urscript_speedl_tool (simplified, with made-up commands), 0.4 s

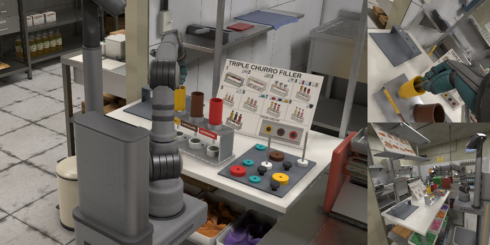R 7 634 1783, -1 100 0, 43 0 90, 0, tips 12 33 104, 20 48 105, 5 43 105. Base. Camera 890, 1 41 91, 100 -3 0

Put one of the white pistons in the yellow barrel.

speedl(in_tool([0.000, 0.000, 0.002, 0.00, 0.00, 0.00]), a=5)
rq_move(241)
set_thumb([0.000, -0.012, 0.001])
set_index([0.000, 0.009, 0.000])
set_middle([0.000, 0.011, -0.001])
set_base([0.000, 0.000, 0.000])
